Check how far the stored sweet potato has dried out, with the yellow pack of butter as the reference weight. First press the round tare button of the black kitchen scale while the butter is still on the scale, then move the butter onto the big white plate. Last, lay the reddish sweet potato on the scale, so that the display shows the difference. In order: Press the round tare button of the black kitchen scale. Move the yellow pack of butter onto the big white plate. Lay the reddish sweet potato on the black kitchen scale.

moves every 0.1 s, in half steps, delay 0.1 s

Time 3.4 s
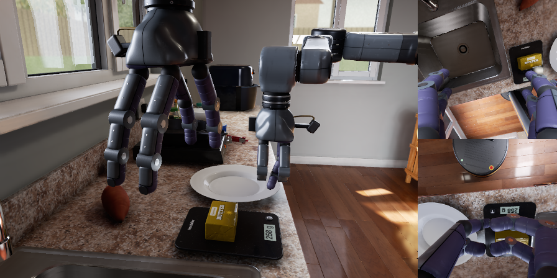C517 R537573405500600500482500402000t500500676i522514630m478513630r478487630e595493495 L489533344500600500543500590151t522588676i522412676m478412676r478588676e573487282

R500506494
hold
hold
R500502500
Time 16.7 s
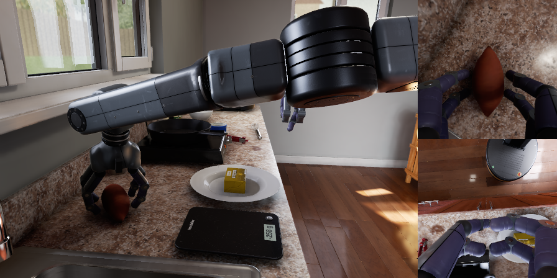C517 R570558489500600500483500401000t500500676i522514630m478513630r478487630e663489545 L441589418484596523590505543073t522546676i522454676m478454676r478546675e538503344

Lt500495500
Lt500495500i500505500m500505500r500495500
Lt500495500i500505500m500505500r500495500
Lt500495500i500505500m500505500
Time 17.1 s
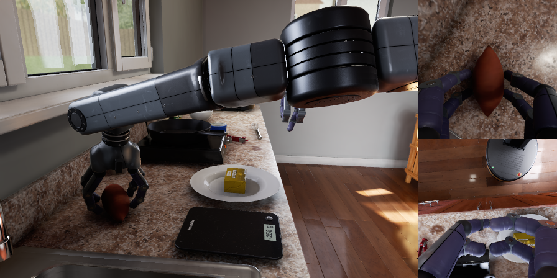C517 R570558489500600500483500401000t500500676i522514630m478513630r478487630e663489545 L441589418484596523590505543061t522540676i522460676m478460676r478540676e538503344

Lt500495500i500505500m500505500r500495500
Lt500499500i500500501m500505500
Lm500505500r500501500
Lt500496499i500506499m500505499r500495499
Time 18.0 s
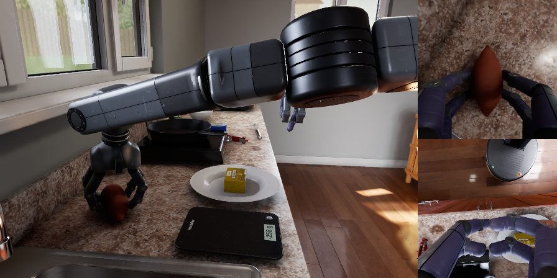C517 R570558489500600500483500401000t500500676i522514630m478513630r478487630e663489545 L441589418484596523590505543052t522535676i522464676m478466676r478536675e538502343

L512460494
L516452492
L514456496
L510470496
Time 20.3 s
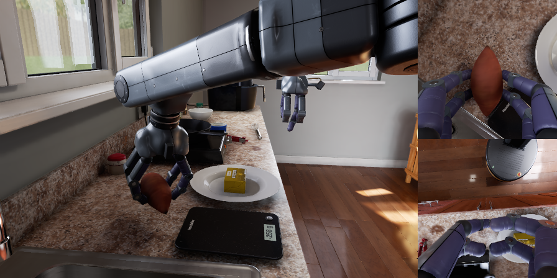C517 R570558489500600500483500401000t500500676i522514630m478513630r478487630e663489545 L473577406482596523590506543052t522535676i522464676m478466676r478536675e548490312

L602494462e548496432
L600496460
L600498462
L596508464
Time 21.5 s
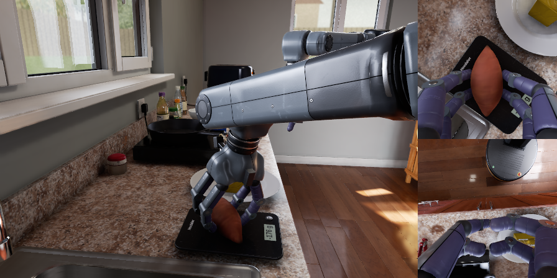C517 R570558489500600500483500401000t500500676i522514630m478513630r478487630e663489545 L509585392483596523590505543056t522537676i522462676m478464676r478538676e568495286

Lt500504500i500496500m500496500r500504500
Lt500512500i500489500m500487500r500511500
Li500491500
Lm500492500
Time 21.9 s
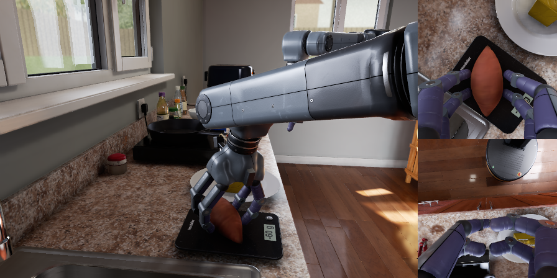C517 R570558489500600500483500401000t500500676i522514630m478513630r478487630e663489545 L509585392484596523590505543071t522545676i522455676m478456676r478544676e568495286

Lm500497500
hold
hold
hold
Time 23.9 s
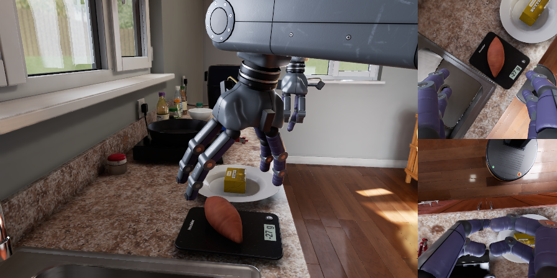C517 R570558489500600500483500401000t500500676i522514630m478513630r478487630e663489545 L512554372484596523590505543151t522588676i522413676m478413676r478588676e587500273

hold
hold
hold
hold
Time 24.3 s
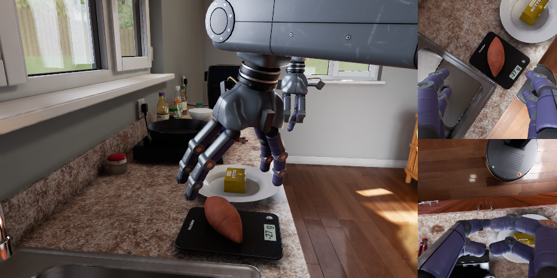C517 R570558489500600500483500401000t500500676i522514630m478513630r478487630e663489545 L512554372484596523590505543151t522588676i522413676m478413676r478588676e587500273

hold
hold
hold
hold
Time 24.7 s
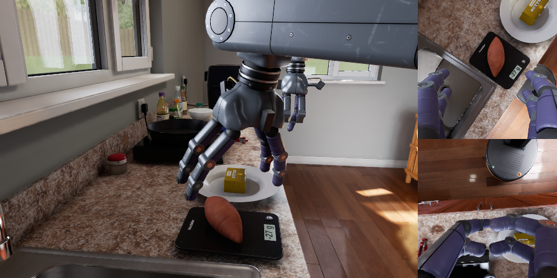C517 R570558489500600500483500401000t500500676i522514630m478513630r478487630e663489545 L512554372484596523590505543151t522588676i522413676m478413676r478588676e587500273

done
